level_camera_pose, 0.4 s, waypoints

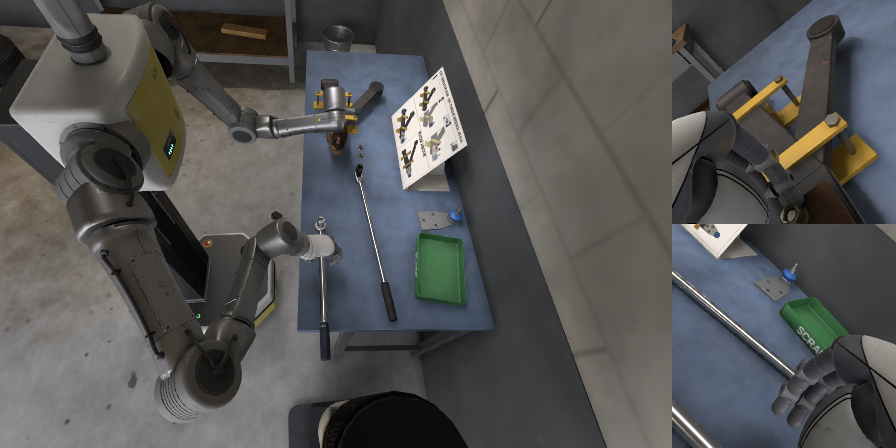R 11 879 389, 0 100 0, 97 0 25, 43, tips 14 21 134, 25 81 135, 7 80 136, -11 81 131. L 66 929 1006, 1 100 -1, -3 -1 -100, 9, tips 16 -37 134, 26 -64 135, 6 -60 134, -11 -47 60. Base. Camera 1025, 6 87 50, 100 -7 0
R503720347500600500597500525043t500500500i500500500m500500500r500500500 L516732501501600499497499400009t500500500i500500500m500500500r500500500 B500500500

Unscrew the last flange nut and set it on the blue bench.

Rt500499500 L517732501500600500564500423000t501488496i499506498m500504498
